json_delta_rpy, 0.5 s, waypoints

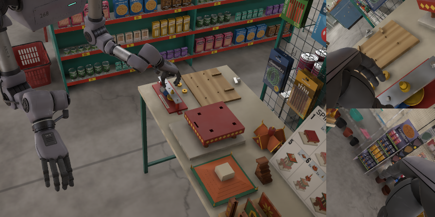R 516 -363 267, 18 -28 -94, 96 -16 23, 96, tips 15 -12 123, 26 105 124, 5 106 125, -16 106 122, -40 102 103. L 322 374 86, -2 1 -100, -46 -89 0, 42, tips 15 -18 124, 23 -75 125, 5 -76 126, -11 -40 66, -27 -38 59. Base. Camera 1129 -597 1065, -49 56 -67, 75 67 1

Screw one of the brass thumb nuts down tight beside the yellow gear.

{"right": {"position": {"x": 0.1, "y": 0.1, "z": -0.2}}, "left": {"position": {"x": 14.7, "y": 36.7, "z": 0.5}, "rotation": {"roll": -0.6, "pitch": -0.5, "yaw": -30.7}, "thumb": {"thumb_x": -0.1, "thumb_y": -0.1, "thumb_z": 0.0}, "index": {"index_x": 0.5, "index_y": -0.8, "index_z": 0.0}, "middle": {"middle_x": 0.0, "middle_y": -0.1, "middle_z": 0.0}, "ring": {"ring_x": -0.1, "ring_y": 0.0, "ring_z": 0.1}, "little": {"little_x": -0.4, "little_y": -0.3, "little_z": 0.0}}, "base": {"forward": 0.1, "left": 0.0, "turn_left": 0.0}}
